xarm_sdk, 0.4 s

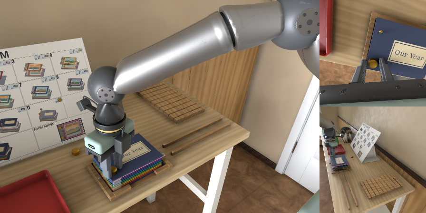R 463 474 68, 0 0 -100, 32 -95 0, 28. Camera 51 685 536, 65 -54 -53, -61 -79 6
arm.set_servo_cartesian([462.7, 474.2, 67.6, 179.9, 0.0, 18.4])
arm.set_gripper_position(217)

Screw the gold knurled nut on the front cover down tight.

arm.set_servo_cartesian([462.8, 474.2, 67.5, 179.9, 0.0, 4.6])
arm.set_gripper_position(93)
